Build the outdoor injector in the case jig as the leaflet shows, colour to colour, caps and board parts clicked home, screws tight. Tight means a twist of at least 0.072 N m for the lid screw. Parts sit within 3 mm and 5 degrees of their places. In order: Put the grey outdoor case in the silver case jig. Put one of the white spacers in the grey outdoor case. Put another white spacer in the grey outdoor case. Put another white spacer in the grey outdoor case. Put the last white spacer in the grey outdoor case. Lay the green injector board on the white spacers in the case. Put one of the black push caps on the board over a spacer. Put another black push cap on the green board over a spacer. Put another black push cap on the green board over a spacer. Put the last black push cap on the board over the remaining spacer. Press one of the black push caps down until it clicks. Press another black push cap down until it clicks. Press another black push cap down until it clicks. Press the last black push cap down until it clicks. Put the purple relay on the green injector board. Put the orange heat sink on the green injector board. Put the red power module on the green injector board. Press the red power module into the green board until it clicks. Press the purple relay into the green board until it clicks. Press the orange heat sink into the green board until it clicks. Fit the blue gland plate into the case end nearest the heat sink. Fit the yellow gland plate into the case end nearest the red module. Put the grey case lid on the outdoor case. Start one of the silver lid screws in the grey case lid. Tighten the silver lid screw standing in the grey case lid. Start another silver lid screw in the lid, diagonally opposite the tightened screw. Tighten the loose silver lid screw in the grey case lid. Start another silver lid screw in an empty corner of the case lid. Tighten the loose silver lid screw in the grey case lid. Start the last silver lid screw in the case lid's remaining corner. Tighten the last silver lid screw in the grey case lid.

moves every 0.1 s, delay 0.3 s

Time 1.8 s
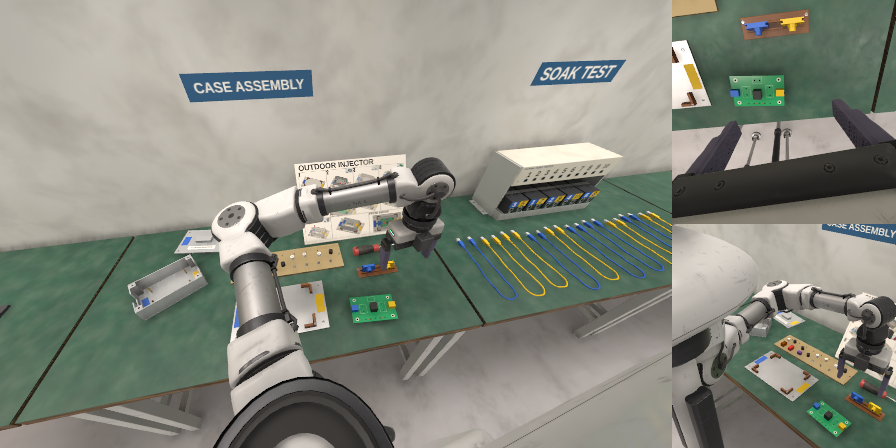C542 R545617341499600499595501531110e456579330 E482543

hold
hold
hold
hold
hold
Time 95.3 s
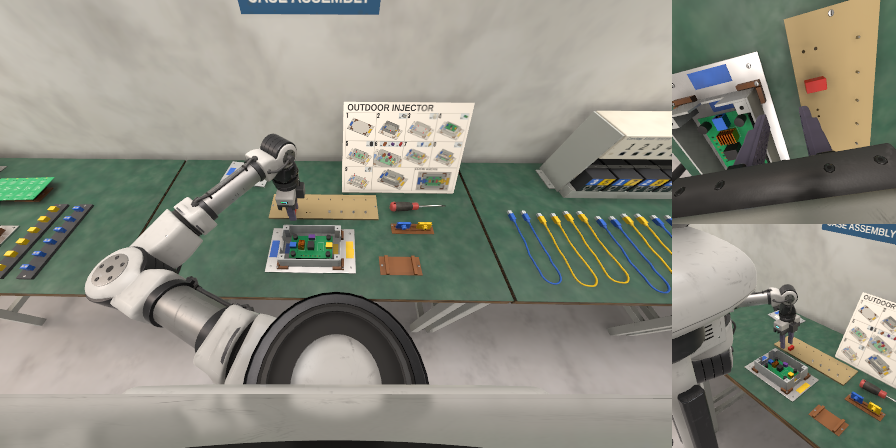C555 R467650368500600499502501600037e421594291 E500555

R498504505
hold
hold
R500506499
R500511498
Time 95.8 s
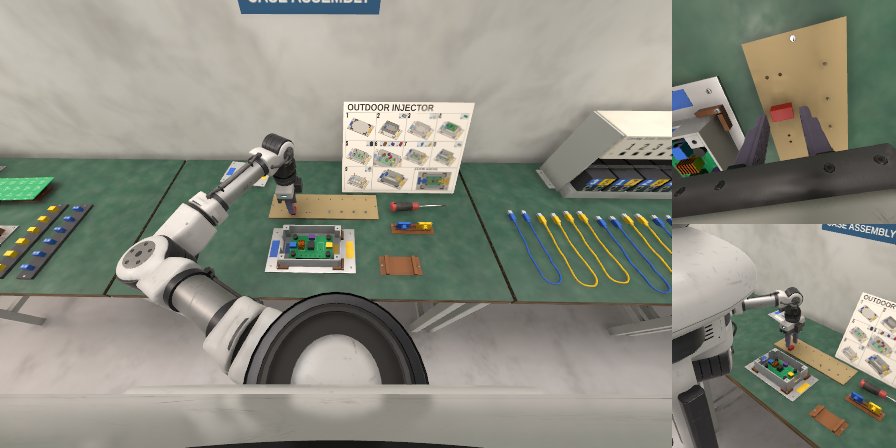C555 R465654375500600499502501600037e423597295 E500555

R500512498e500502499
R500509499500500500485
R500506499
R500504500
hold
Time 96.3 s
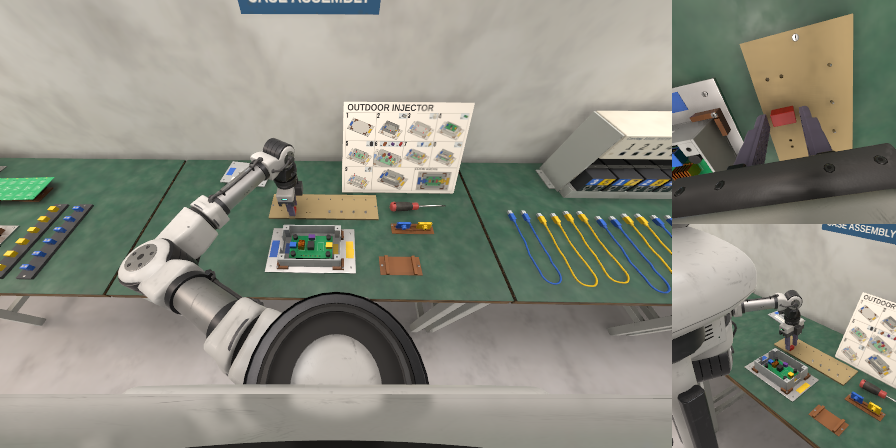C555 R465658374500600499502501600037e423598294 E500555

hold
hold
hold
R500500500500500500493
hold
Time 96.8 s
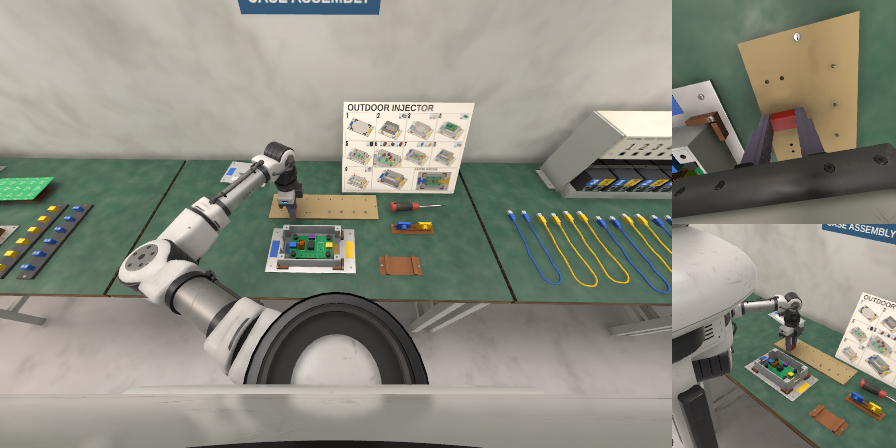C555 R465660374500600500502500600027e423598294 E500555

R500500500500500500504
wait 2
R500488500
R501477498
R507474490
R514478480
R520478471e492490488
R525477464
R528484459499501500500
